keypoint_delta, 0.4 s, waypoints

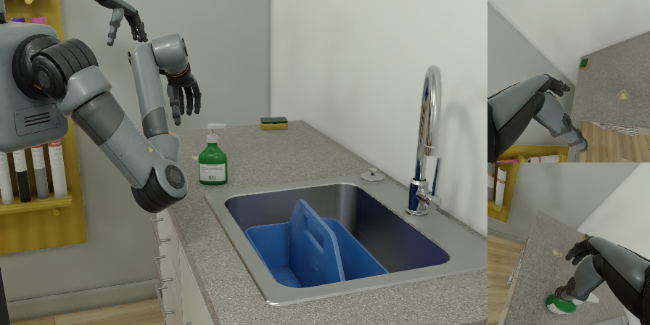R -169 357 1436, 2 100 9, 15 -9 98, 61, tips 17 8 124, 27 86 125, 6 86 125, -16 86 121. L -346 186 1667, 0 100 0, -64 0 -77, 96, tips 17 13 122, 29 -106 123, 6 -107 125, -18 -107 121. Camera 716, 0 32 95, 100 1 0

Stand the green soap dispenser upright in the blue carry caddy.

R524501497502499508499501490t500504500i500495500m500495500r500495500 L499500500
